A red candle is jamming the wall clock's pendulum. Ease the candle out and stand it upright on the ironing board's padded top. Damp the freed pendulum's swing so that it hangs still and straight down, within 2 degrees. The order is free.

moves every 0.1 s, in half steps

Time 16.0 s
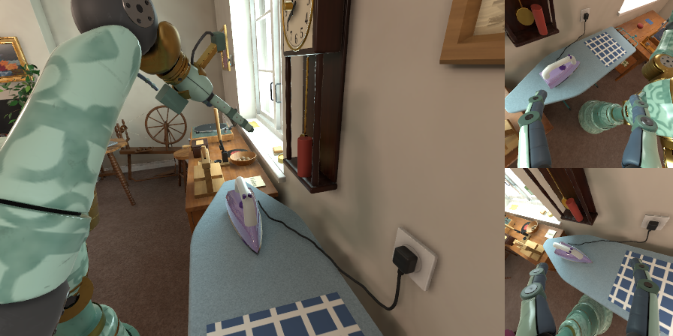C524 R486520337544565562563527427084t500451596i500549597e445541277 L416515432555567450447482417083t500550596i500451597e345527443

R496498500 L496498500
E508498
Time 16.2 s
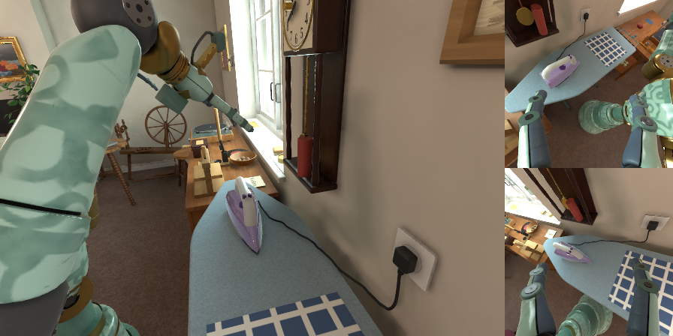C524 R486520337544565562563527427084t500451596i500549597e445541277 L416515432555567450447482417083t500550596i500451597e345527443

E526493
E543488
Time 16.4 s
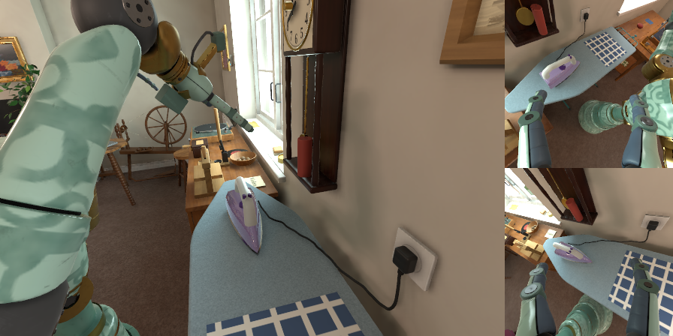C524 R486520337544565562563527427084t500451596i500549597e445541277 L416515432555567450447482417083t500550596i500451597e345527443

E544488
hold
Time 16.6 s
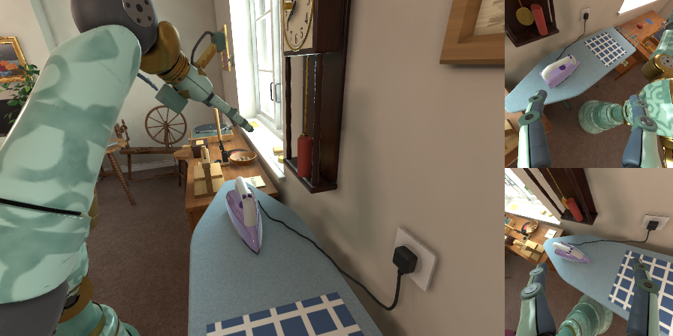C524 R486520337544565562563527427084t500451596i500549597e445541277 L416515432555567450447482417083t500550596i500451597e345527443

hold
hold
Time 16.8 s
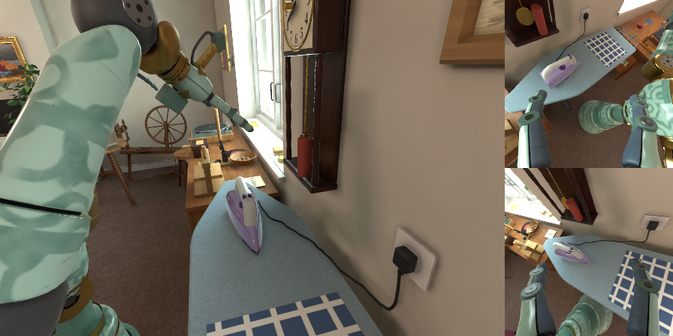C524 R486520337544565562563527427084t500451596i500549597e445541277 L416515432555567450447482417083t500550596i500451597e345527443

L496500499
hold
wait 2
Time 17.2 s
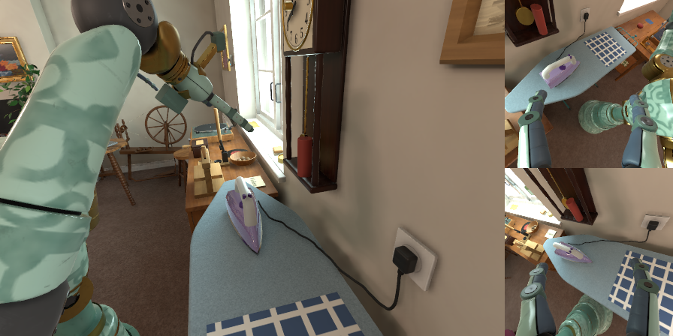C524 R486520337544565562563527427084t500451596i500549597e445541277 L416515432555567450447482417083t500550596i500451597e345527443

R501504519498504499500t500506500i500491500
R504512543496508499500t500512500i500488500
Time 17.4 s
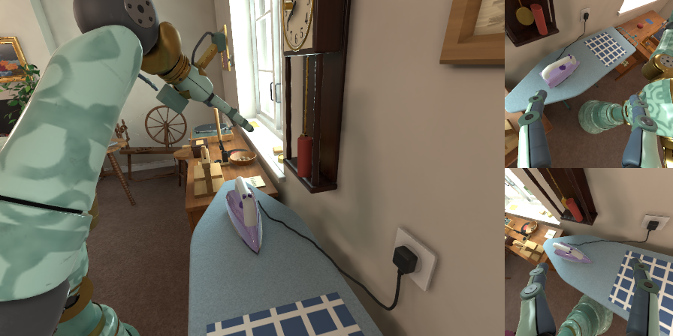C524 R486521339544566561562527426084t500452597i500547597e446541277 L416515432555567450447482417083t500550596i500451597e345527443

R508518565494510498500t500511500i500489500
R512522581492512500500t500509499i500492499
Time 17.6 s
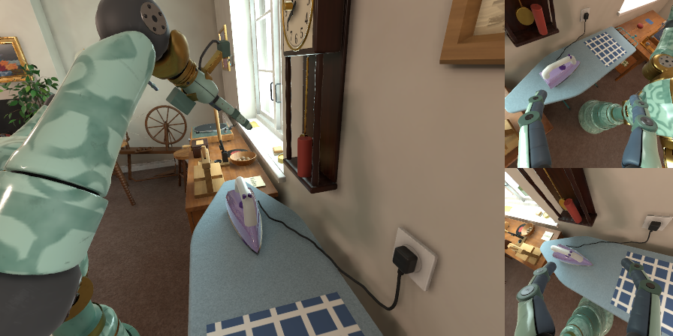C524 R487523345547567558559525423067t500461597i500538597e449538280 L416515432555567450447482417083t500550596i500451597e345527443

R513524591492516500500t500505500i500496500
R513526596490516499500i500496500
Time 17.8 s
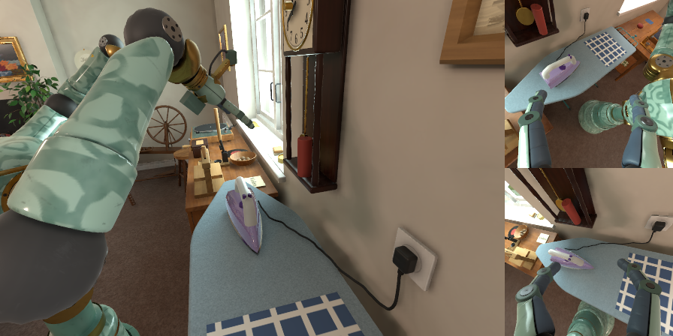C524 R489526356550569553555522419059t500465596i500535597e453534284 L416515433555567450447482417083t500550596i500451597e345527443

R513526596490516499500t500511501i500476497
R513528596492516500500t500500499i500499500
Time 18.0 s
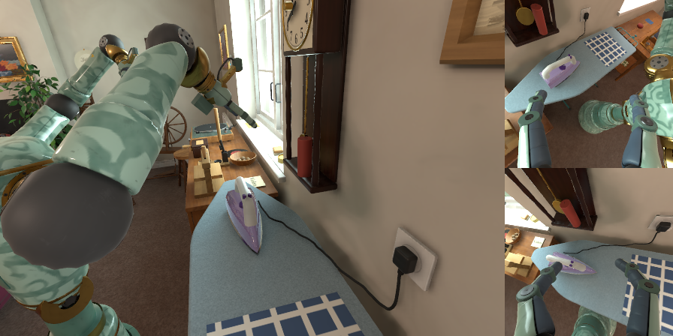C524 R491529366553571547549518415050t500468597i500529597e457527291 L416515433555567450447482417083t500550596i500451597e345527443

R513528596490516499500t500504500i500494500
R513530598490516499500t500496499i500511500
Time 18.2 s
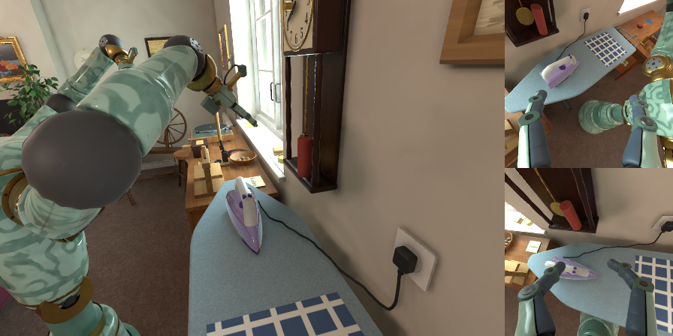C524 R493532377557572540544515411046t500469597i500526597e458518299 L416515432555567450447482417083t500550596i500451597e345527443

R515530598490516499500t500497500 L496498499
R517530597490516499500e507446617
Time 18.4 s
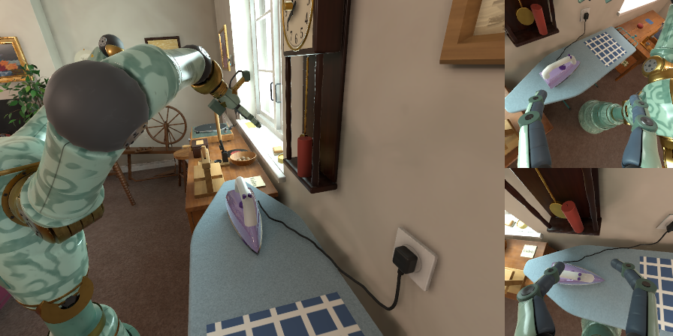C524 R495535388559573534538512408052t500468596i500530597e457509311 L416515433555567450447482417083t500550596i500451597e345527443

R523532592490514499500e524480618
R532536589492514500500e532508616
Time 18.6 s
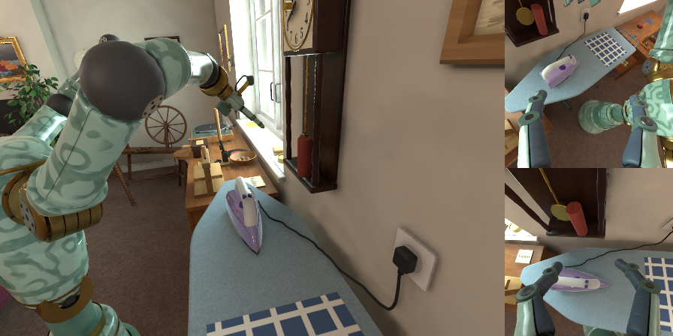C524 R498539398561574528533508406056t500466597i500533597e460506324 L416515433555567450447482417083t500550596i500451597e345527443

R543540581492514500500e534528612
R549542573492514498500e532542603
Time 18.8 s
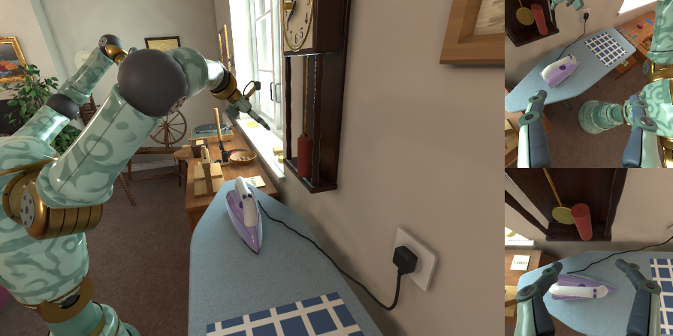C524 R503543408562575522528505404056t500466597i500533597e463509336 L416515433555567450447482417083t500550596i500451597e345527443

R554540556492512498500e529550586
R556536537494510500500e524550568
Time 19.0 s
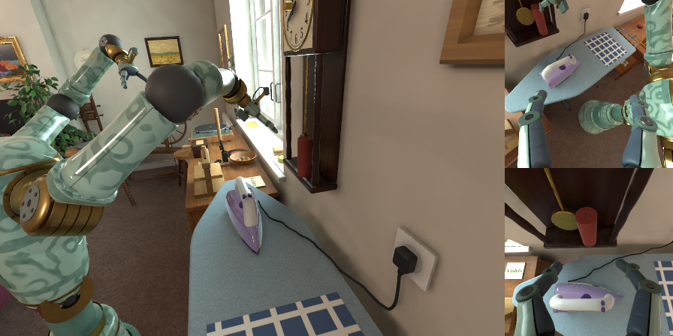C524 R509548415564575517523502403056t500466597i500533597e466514345 L416515433555567450447482417083t500550596i500451597e345527443

R547528518e514536546
R531516507498502499500e506522529
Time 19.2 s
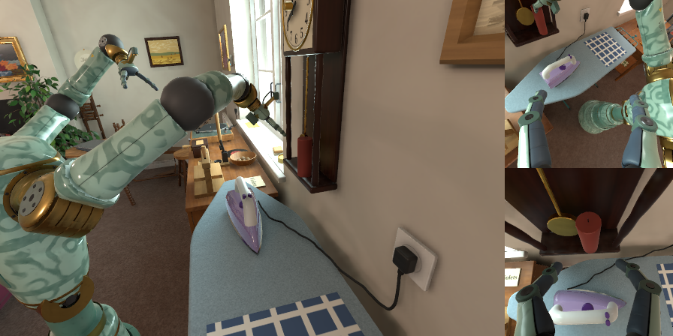C524 R515551417564576514521501402056t500466597i500533597e468518350 L416515433555567450447482417083t500550596i500451597e345527443

R515506500
hold
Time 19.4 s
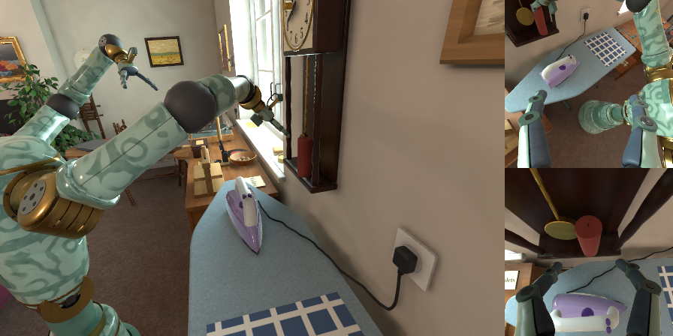C524 R517552418564576513520500402056t500466597i500533597e469519351 L416515432555567450447482417083t500550596i500451597e345527443

hold
hold
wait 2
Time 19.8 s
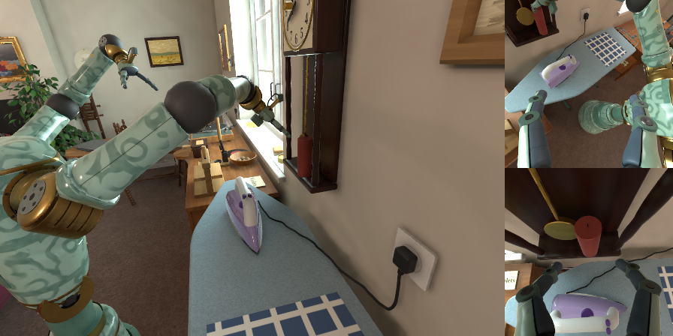C524 R517552418564575513521500402056t500466597i500533597e469519351 L416515433555567450447482417083t500550596i500451597e345527443

R495496496
hold
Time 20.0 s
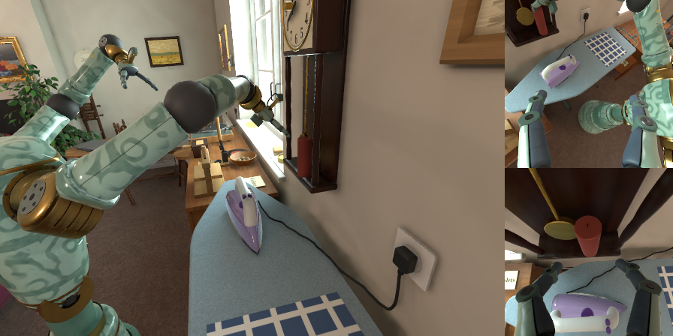C524 R517552418564575514521500402056t500466597i500533597e469519351 L416515433555567450447482417083t500550596i500451597e345527443

hold
hold
R516504503500502500500
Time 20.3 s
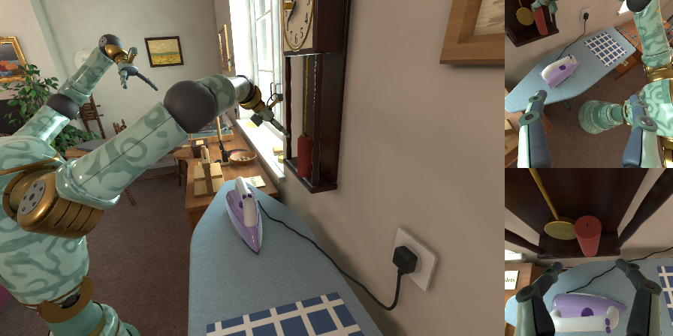C524 R517552417564575514521500402056t500466597i500533597e469519351 L416515433555567450447482417083t500550596i500451597e345527443

R536510506
R547514510
